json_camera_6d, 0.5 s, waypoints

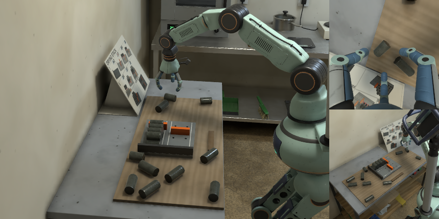R 28 -118 2236, 3 80 60, -25 58 -77, 79, tips 0 -48 146, 41 24 147, -41 24 146. Base. Camera 993, 2 -90 -44
{"arm": {"position": [0.028, -0.118, 2.236], "rotation": [0.968, 0.123, -0.217, -0.247, 0.585, -0.773], "gripper": 0.079, "thumb": [0.000, -0.048, 0.146], "index": [0.041, 0.024, 0.147], "middle": [-0.041, 0.024, 0.146]}, "base": [0.000, 0.000, 0.000]}

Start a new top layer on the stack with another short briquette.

{"arm": {"position": [0.035, -0.117, 2.286], "rotation": [0.965, 0.131, -0.229, -0.261, 0.593, -0.761], "gripper": 0.079, "thumb": [0.000, -0.048, 0.147], "index": [0.041, 0.024, 0.147], "middle": [-0.041, 0.024, 0.147]}, "base": [0.000, 0.000, 0.000]}
